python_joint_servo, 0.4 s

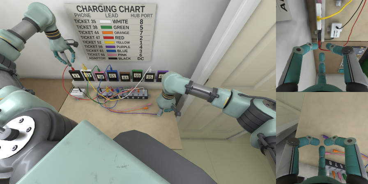R joints 79 -1 -95 88 111 -103 4, 429 97 50, 0 -1 -100, -47 88 0, 14, tips 0 -16 132, 13 7 131, -13 8 131. L joints 100 91 -87 77 130 -127 92, 325 694 217, 0 4 -100, -47 -88 -4, 26, tips 0 21 146, 18 -11 147, -18 -11 147. Torso joints 487. Base. Head 33 50. Camera 91 47 598, 54 35 -77, 55 -84 0
right.servo_j([1.372, -0.014, -1.656, 1.545, 1.934, -1.796, 0.072])
right.gripper.move(0.014)
right.move_thumb(0.000, -0.016, 0.132)
right.move_index(0.013, 0.007, 0.131)
right.move_middle(-0.013, 0.008, 0.131)
left.servo_j([1.739, 1.585, -1.513, 1.336, 2.261, -2.218, 1.606])
left.gripper.move(0.026)
left.move_thumb(0.000, 0.021, 0.146)
left.move_index(0.018, -0.011, 0.147)
left.move_middle(-0.018, -0.011, 0.147)
torso.move(0.487)
base.move(0.000, 0.000, 0.000)
head.move(0.576, 0.873)

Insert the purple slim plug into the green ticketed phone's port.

right.servo_j([1.321, -0.025, -1.669, 1.510, 1.870, -1.768, 0.048])
right.gripper.move(0.017)
right.move_thumb(0.000, -0.016, 0.133)
right.move_index(0.014, 0.008, 0.132)
right.move_middle(-0.014, 0.008, 0.132)
left.servo_j([1.758, 1.712, -1.481, 1.764, 2.320, -2.042, 1.432])
left.gripper.move(0.025)
left.move_middle(-0.018, -0.010, 0.147)
head.move(0.574, 0.873)
